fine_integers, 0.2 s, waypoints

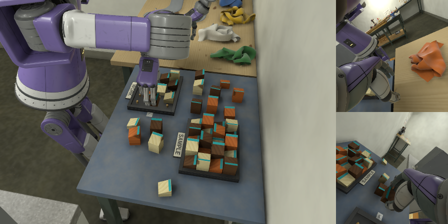R 277 -128 121, 1 0 -100, -25 -97 0, 33, tips 15 23 124, 24 71 125, 7 71 125, -10 43 56. L 423 259 119, -1 1 -100, 99 15 -1, 51, tips 15 -13 124, 23 -80 125, 6 -80 125, -10 -41 66. Base. Camera 298 -804 730, 3 70 -71, 100 -5 -1
27729,-12834,12066,31154,-3902,220,3292,1469,2270,12423,2399,7052,12527,663,7072,12545,-1010,4308,5597,42348,25861,11880,-20391,-23741,-38,5146,1460,-1338,12435,2345,-7975,12546,601,-7993,12550,-1004,-4056,6596,0,0,0

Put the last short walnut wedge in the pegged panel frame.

21934,-4499,11503,31100,-4336,-89,1799,1675,4460,11866,2247,6014,12272,541,6013,12162,-1006,4256,5609,42345,25880,11756,-20418,-23849,71,5137,1466,-1327,12435,2341,-7931,12549,598,-8000,12547,-1002,-4065,6508,3,16,2
